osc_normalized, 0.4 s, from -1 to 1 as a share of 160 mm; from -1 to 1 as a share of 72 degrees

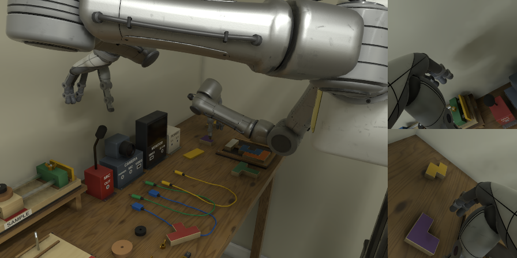R 538 -501 66, -1 1 -100, -9 -100 -1, 85, tips 10 0 134, 25 102 136, 7 102 136, -11 44 71. L 680 80 329, 0 0 -100, -100 0 0, 104, tips 9 10 133, 25 -112 135, 6 -113 135, -11 -113 131. Base. Camera 107 721 621, 37 -84 -40, -91 -42 6

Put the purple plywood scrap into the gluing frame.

[0.217, -0.022, -0.105, 0.000, 0.000, 0.000, -0.65, 0.000, 0.000, 0.000, 0.000, 0.000, 0.000, 0.000, 0.000, 0.000, 0.000, 0.000, 0.000, 0.000, 0.000, 0.000, 0.000, 0.000, 0.000, -1.00, 0.000, 0.000, 0.000, 0.000, 0.000, 0.000, 0.000, 0.000, 0.000, 0.000, 0.000, 0.000, 0.000, 0.000, 0.000]
